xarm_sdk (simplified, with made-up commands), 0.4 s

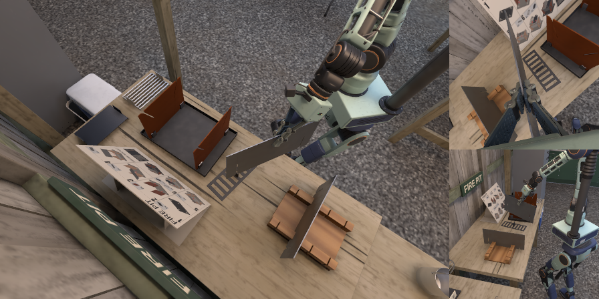R 428 234 298, 43 24 -87, 24 -96 -14, 2. Base. Camera 689 525 906, -13 -42 -90, -98 19 6
arm.set_servo_cartesian([428.1, 234.4, 298.0, -170.6, -28.2, 9.9])
arm.set_gripper_position(15)
base.move(0.0, 0.0, 0.0)

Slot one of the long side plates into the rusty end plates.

arm.set_servo_cartesian([464.0, 150.0, 333.2, -165.7, -28.2, -7.0])
arm.set_gripper_position(0)
